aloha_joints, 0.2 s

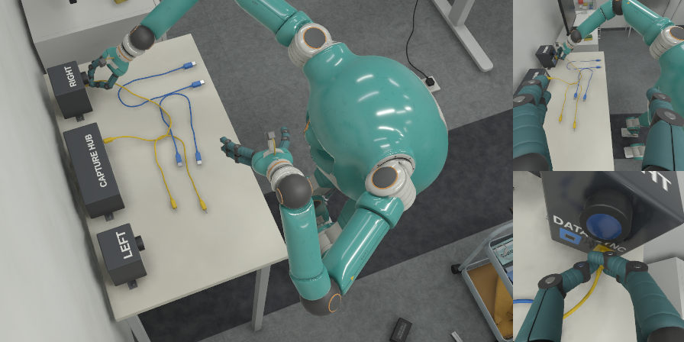R joints 118 92 -121 86 -117 17 -66, 667 -518 45, 74 -9 -67, 26 -88 41, 0, tips 0 -7 143, 12 -5 141, -12 13 147. L joints 91 54 -3 119 -64 83 -94, 367 45 383, -2 -88 -47, -100 6 -7, 126, tips 0 75 145, 12 -74 147, -12 -74 147. Torso joints 393. Base. Camera 696 731 1621, -21 -43 -88, -92 39 3
[1.589, 0.943, -0.048, 2.079, -1.117, 1.454, -1.634, 1.00, 0.000, 0.075, 0.145, 0.012, -0.074, 0.147, -0.012, -0.074, 0.147, 2.056, 1.597, -2.110, 1.507, -2.036, 0.300, -1.148, 0.00, 0.000, -0.007, 0.143, 0.012, -0.005, 0.141, -0.012, 0.013, 0.147, 0.393, 0.000, 0.000, 0.000]

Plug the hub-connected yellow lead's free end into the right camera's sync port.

[1.590, 0.943, -0.049, 2.079, -1.118, 1.454, -1.634, 1.00, 0.000, 0.075, 0.145, 0.012, -0.074, 0.147, -0.012, -0.074, 0.147, 2.056, 1.597, -2.114, 1.500, -2.024, 0.291, -1.161, 0.00, 0.000, -0.008, 0.143, 0.012, -0.004, 0.141, -0.012, 0.014, 0.147, 0.393, 0.000, 0.000, 0.000]
